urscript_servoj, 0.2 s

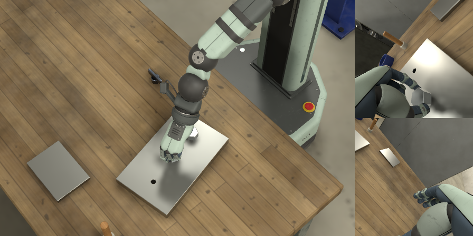R joints 156 22 69 103 75 -23 -11, 455 -92 303, 0 0 -100, 100 0 0, 81, tips 13 -10 103, 18 89 104, 3 90 105, -11 90 102. L joints 127 8 10 79 24 -9 1, 653 273 47, -1 6 -100, -94 -33 -1, 12, tips 12 -22 104, 18 -56 105, 5 -38 53, -8 -36 47. Torso joints 671. Camera 1050 820 1353, -31 -41 -86, -76 65 -3
servoj([2.7164, 0.3898, 1.2031, 1.8063, 1.3006, -0.4075, -0.1842]) # right
rq_move(0) # right
set_thumb([0.013, -0.010, 0.103]) # right
set_index([0.018, 0.089, 0.104]) # right
set_middle([0.003, 0.090, 0.105]) # right
set_ring([-0.011, 0.090, 0.102]) # right
servoj([2.2121, 0.1361, 0.1683, 1.3791, 0.4226, -0.1646, 0.0259]) # left
rq_move(218) # left
set_thumb([0.012, -0.022, 0.104]) # left
set_index([0.018, -0.056, 0.105]) # left
set_middle([0.005, -0.038, 0.053]) # left
set_ring([-0.008, -0.036, 0.047]) # left
set_torso([0.671])

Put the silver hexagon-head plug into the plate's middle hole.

servoj([2.7164, 0.3901, 1.2025, 1.8061, 1.3007, -0.4073, -0.1850]) # right
servoj([2.2344, 0.2315, 0.0901, 1.4048, 0.1064, -0.1676, -0.3815]) # left
rq_move(255) # left
set_thumb([0.018, -0.047, 0.095]) # left
set_index([0.017, -0.033, 0.096]) # left
